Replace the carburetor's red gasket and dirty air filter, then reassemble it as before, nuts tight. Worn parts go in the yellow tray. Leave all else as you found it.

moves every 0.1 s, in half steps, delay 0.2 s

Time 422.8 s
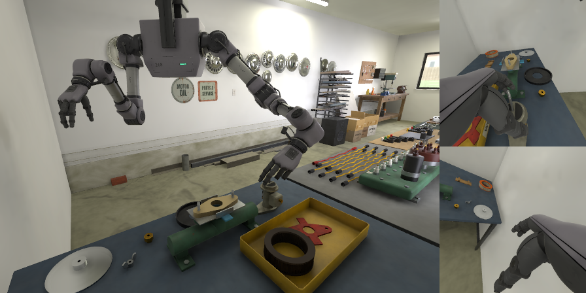C517 R367533450500600500490500400096t515488623i526606624m505606625r489540566l473538559e387541528 L545584428460589523559505581078t515500624i525407625m505407625r489460566l473463559e555517507

L500500500500500500500
hold
L502500500
hold
L500500500
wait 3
L500502500
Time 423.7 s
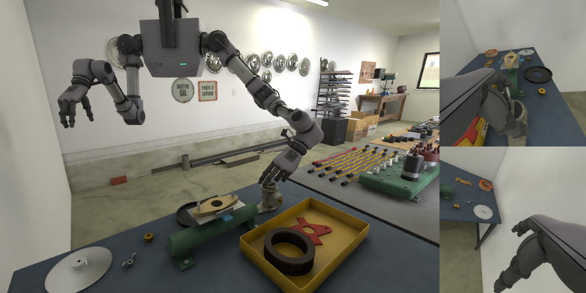C517 R367533450500600500490500400096t515488623i526606624m505606625r489540566l473538559e387541528 L545585428461589523559505581078t515500624i525407625m505407625r489460566l473463559e554517507

L502514500
L502530500500498500500
L502542500
L502546500500498500500
L502542500
L500532500
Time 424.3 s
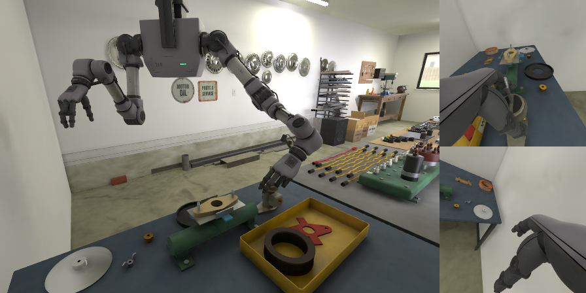C517 R367533450500600500490500400096t515488623i526606624m505606625r489540566l473538559e387541528 L545592428460589522558505581078t515500624i525407625m505407625r489460566l473463559e551519504

L500518498
hold
L496504504r500501501
hold
Lr500501502
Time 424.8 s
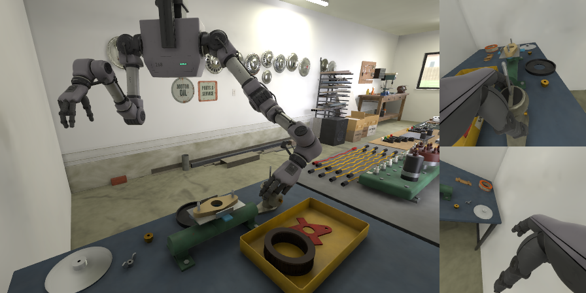C517 R367533450500600500490500400096t515488623i526606624m505606625r489540566l473538559e387541528 L546597427460589522557505582078t515500624i525407625m505407625r489460565l473463559e547519498

Lt500499500i500501500
Lt500495500i500504500m500504500r500500501
Lt500494500i499505500m500505500r500499500
Lt500494500i499505500m500505500
Lt500494500i499505500m500505500
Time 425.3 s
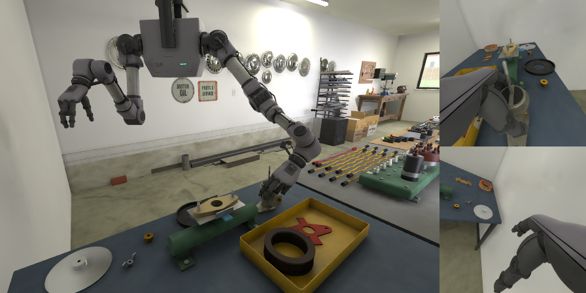C517 R367533450500600500490500400096t515488623i526606624m505606625r489540566l473538559e387541528 L545597428460589522557505582073t515497624i524409625m505409625r489461566l473463559e547520499

Lt500495500i500505500m500505500
Lt500495500i500505500m500505500
Lt500495500i500505500m500505500
Li500505500m500505500
Lt500496500i500501500m500505500
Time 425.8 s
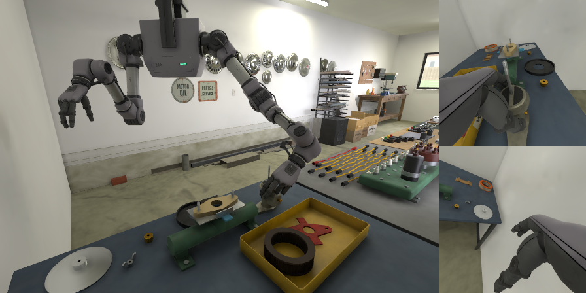C517 R367533450500600500490500400096t515488623i526606624m505606625r489540566l473538559e387541528 L545597428460589522557505582057t515489624i524417625m505417625r489460566l473463559e547520499

Lt499496500i500499500m500505500
Lt499496500m500501500
Lt500501500i500501500
Lt502481497i499511499m500510498r500500498l500500499
Lt503463489i498520497m500520494r500500497l500500497
Lt505453481i498525495m500525491r500500497
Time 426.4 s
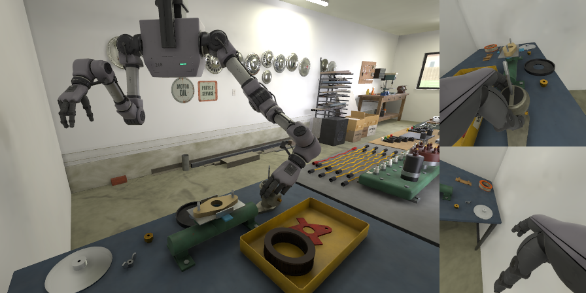C517 R367533450500600500490500400096t515488623i526606624m505606625r489540566l473538559e387541528 L545597428460589522558505582050t515484624i524418625m505421625r489460566l473463559e547520499

Lt505456483r500500497l500500497
Lt506457482i498525494m500527490r500500497l500500498
Lr500500497l500500498
Lr500500497l500500498
hold
Li498524495r500499497l500499498
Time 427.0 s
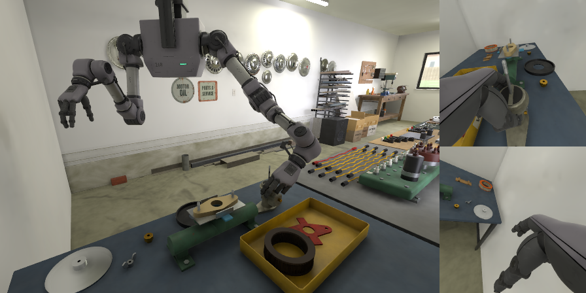C517 R367533450500600500490500400096t515488623i526606624m505606625r489540566l473538559e387541528 L545598428460589522557506582040t514478623i523423624m505423625r489460561l473462555e547520499

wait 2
Lt508458483i498525495m500523491r500499499l500499499
hold
L500496498
L500484498t509458483r500499499l500499499
L502470498
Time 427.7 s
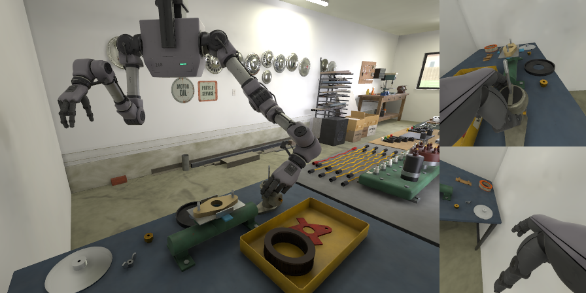C517 R367533450500600500490500400096t515488623i526606624m505606625r489540566l473538559e387541528 L545597428460589522557506582038t513478622i523423624m505426625r488458556l472461552e547519499

L506458497
L505440493
L501420488
L494408478500502502500
L481402468500504504500
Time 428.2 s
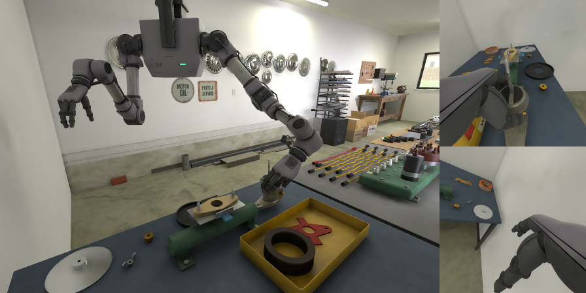C517 R367533450500600500490500400096t515488623i526606624m505606625r489540566l473538559e387541528 L545589428460589523557505582038t515478623i523422624m505426625r488457556l472460551e552518504

L466404459
L453414450500502502500
L444426445500502502500
L434436440498502504500
L425448437
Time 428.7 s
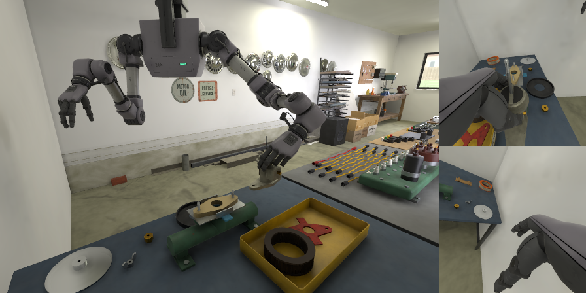C517 R367533450500600500490500400096t515488623i526606624m505606625r489540566l473538559e387541528 L538566420459588524559505581038t515478623i523422624m505427625r488457556l472460551e556514504

L421462435500502502500
L419472434
L417480434498502502500
L420488438
L424496441500502500500
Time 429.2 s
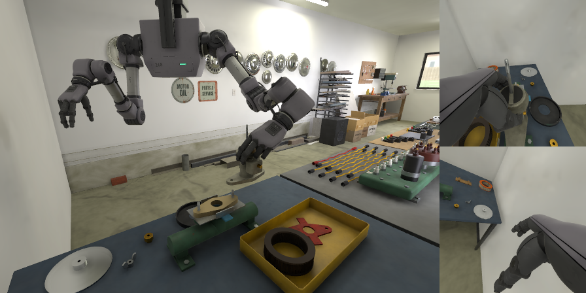C517 R367533450500600500490500400096t515488623i526606624m505606625r489540566l473538559e387541528 L518554403458587525560507580038t515478623i523422624m505427625r488457556l472460551e541518489

L432502446500502500500
L446508457
L463512471498502500500
L483514486
L497512494
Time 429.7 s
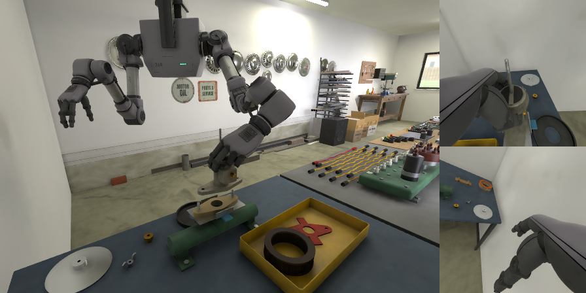C517 R367533450500600500490500400096t515488623i526606624m505606625r489540566l473538559e387541528 L498555388457587526562507578038t515478623i523422624m505427625r488457556l472460551e521516472

hold
hold
L502496498
hold
hold
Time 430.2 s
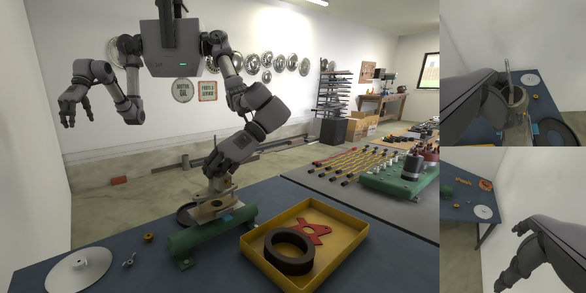C517 R367533450500600500490500400096t515488623i526606624m505606625r489540566l473538559e387541528 L497558387457587526562508578038t515478623i523422624m505427625r488457556l472460551e520516471

hold
hold
hold
L502494498
L502494496
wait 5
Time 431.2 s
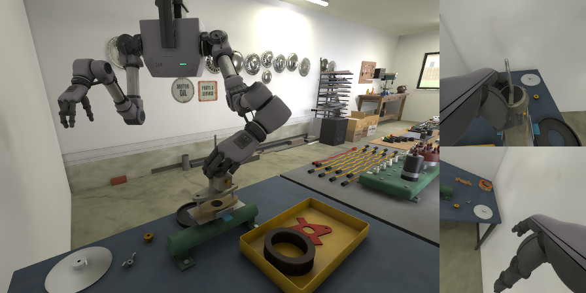C517 R367533450500600500490500400096t515488623i526606624m505606625r489540566l473538559e387541528 L497558387457587526562508578038t515478623i523422624m505427625r488457556l472460551e520515471

Li498526494m500523490
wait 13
L504496498500498500500
L504498498
L504500498
L502502498500500500500
L502504496
L502506498
